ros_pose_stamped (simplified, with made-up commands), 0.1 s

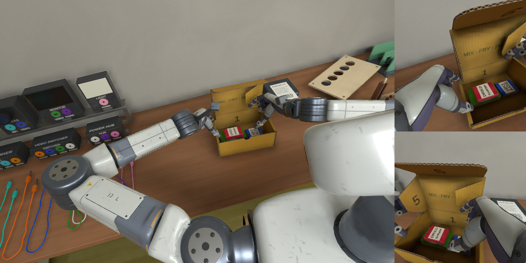R 568 50 121, 12 65 -75, 98 5 20, 55, tips 15 -3 124, 16 91 126, 6 44 74, -10 41 66, -21 39 60. L 544 202 97, 11 -46 -88, -98 -19 -3, 43, tips 19 -10 127, 16 -92 128, 6 -45 63, -10 -43 56, -22 -42 51. Base. Camera -57 184 736, 68 9 -73, -1 -99 -14
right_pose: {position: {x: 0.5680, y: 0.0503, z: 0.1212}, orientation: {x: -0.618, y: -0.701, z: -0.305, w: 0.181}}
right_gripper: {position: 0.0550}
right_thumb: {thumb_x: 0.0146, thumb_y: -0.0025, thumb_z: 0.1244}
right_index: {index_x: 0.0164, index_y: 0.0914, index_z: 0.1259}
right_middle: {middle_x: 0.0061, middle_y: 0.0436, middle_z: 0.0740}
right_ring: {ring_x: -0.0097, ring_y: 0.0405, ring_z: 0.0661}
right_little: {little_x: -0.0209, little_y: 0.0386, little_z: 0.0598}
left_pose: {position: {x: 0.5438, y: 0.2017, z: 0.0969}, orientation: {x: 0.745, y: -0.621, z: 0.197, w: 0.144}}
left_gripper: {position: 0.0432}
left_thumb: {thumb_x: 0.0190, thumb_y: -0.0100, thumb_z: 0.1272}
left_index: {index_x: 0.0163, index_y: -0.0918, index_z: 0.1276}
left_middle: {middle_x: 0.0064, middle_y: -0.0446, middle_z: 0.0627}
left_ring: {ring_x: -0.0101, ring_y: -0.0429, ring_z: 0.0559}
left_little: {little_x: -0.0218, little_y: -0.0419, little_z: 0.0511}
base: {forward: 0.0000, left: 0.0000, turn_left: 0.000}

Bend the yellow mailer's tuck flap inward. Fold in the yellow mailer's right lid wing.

right_pose: {position: {x: 0.5785, y: 0.0581, z: 0.1206}, orientation: {x: -0.624, y: -0.695, z: -0.311, w: 0.176}}
right_gripper: {position: 0.0567}
right_thumb: {thumb_x: 0.0154, thumb_y: -0.0020, thumb_z: 0.1239}
right_index: {index_x: 0.0166, index_y: 0.0950, index_z: 0.1260}
right_middle: {middle_x: 0.0061, middle_y: 0.0436, middle_z: 0.0736}
right_ring: {ring_x: -0.0098, ring_y: 0.0406, ring_z: 0.0652}
right_little: {little_x: -0.0206, little_y: 0.0386, little_z: 0.0598}
left_pose: {position: {x: 0.5424, y: 0.2010, z: 0.0834}, orientation: {x: 0.746, y: -0.621, z: 0.182, w: 0.156}}
left_gripper: {position: 0.0282}
left_thumb: {thumb_x: 0.0158, thumb_y: -0.0112, thumb_z: 0.1272}
left_index: {index_x: 0.0156, index_y: -0.0834, index_z: 0.1286}
left_middle: {middle_x: 0.0065, middle_y: -0.0443, middle_z: 0.0633}
left_ring: {ring_x: -0.0104, ring_y: -0.0425, ring_z: 0.0561}
left_little: {little_x: -0.0211, little_y: -0.0410, little_z: 0.0517}
base: {forward: 0.0001, left: 0.0000, turn_left: 0.000}
